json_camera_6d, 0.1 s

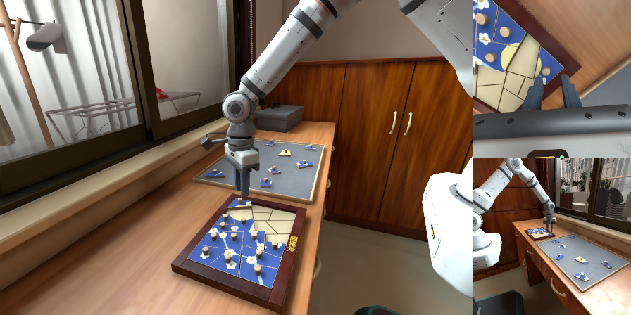R 14 86 614, 3 93 37, -42 -32 85, 26. Camera 369, -3 -93 -37
{"arm": {"position": [0.014, 0.086, 0.614], "rotation": [-0.905, 0.183, -0.383, -0.423, -0.322, 0.847], "gripper": 0.026}}

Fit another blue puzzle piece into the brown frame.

{"arm": {"position": [0.036, 0.062, 0.650], "rotation": [-0.970, 0.118, -0.215, -0.243, -0.351, 0.904], "gripper": 0.026}}
